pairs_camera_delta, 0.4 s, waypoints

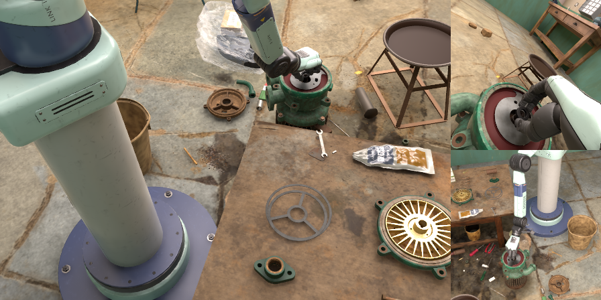R 245 -234 1304, 26 43 86, 70 -70 14, 18, tips 16 30 124, 23 63 126, 6 62 124, -10 43 56, -22 42 51. Camera 1187, -6 -64 -77

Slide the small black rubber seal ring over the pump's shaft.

position x=+8 y=-5 z=+6 rotation rx=-6.5 ry=-5.7 rz=+5.2 grip=-15 thumb thumb_x=+3 thumb_y=+35 thumb_z=-15 index index_x=-2 index_y=-18 index_z=-6 middle middle_x=+0 middle_y=-14 middle_z=-5 ring ring_x=+0 ring_y=+0 ring_z=+0 little little_x=+0 little_y=+0 little_z=+0
